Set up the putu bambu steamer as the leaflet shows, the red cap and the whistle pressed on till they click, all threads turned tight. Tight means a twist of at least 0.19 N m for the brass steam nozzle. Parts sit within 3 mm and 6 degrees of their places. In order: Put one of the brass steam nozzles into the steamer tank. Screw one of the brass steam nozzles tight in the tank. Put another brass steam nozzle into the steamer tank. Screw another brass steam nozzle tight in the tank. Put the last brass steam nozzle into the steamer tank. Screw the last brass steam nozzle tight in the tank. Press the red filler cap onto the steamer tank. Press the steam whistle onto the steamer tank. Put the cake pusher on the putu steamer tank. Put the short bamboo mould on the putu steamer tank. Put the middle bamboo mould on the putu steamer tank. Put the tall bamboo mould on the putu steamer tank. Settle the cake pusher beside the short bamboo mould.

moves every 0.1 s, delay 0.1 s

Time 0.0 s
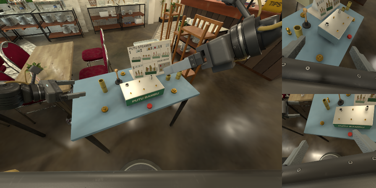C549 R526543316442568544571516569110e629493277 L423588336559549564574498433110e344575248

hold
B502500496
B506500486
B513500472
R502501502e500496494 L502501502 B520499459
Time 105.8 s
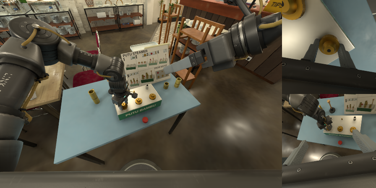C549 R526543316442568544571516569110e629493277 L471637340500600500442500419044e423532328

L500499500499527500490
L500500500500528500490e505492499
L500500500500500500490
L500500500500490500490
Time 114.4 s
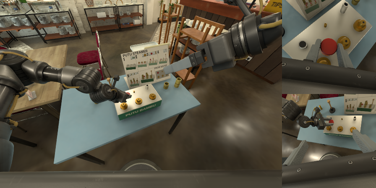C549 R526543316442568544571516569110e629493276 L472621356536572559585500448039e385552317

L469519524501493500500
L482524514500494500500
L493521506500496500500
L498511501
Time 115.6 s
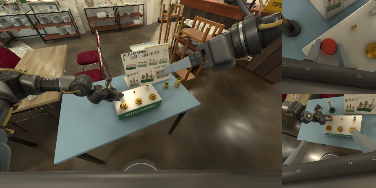C549 R526543316442568544571516569110e629493276 L463634363531572562589500455039e380562312

L500509500e498507499
L500509500
L499509499
L499510499499500500500
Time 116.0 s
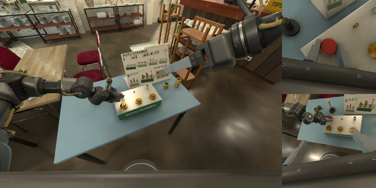C549 R526543316442568544571516569110e629493277 L463636364531571563589500455039e380564312

L500508499
L500506499
L500503499
L500500499
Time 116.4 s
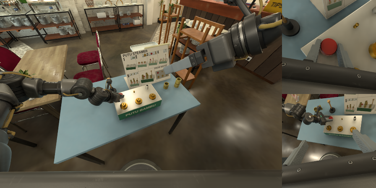C549 R526543316442568544571516569110e628493277 L463636363531571563589500455039e379564312

L500498499
hold
hold
L500497499500500500510
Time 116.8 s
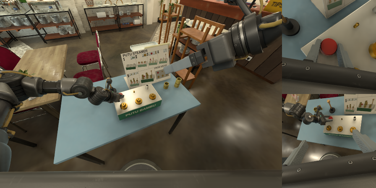C549 R526543316442568544571516569110e629493276 L463635363531572562589500455039e380563312

L500497499500500500507
L500498499
hold
L499500500
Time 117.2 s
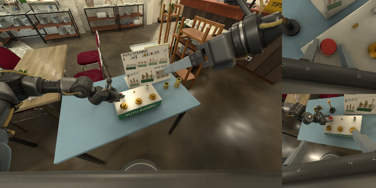C549 R526543316442568544571516569110e629493277 L463635363531572562589500455046e380563312

L498492501500502500500
L493484503500504499500
L480480508500506499500
L466481514501508499500
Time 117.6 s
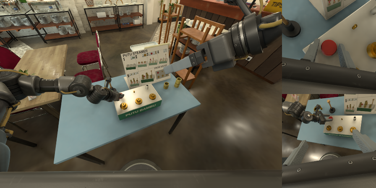C549 R526543316442568544571516569110e628493276 L461631364534572561588500452046e376560309

L454483518501508499500
L450485520501507499500e468487470
L449487521501506499500
L449488521501506500500
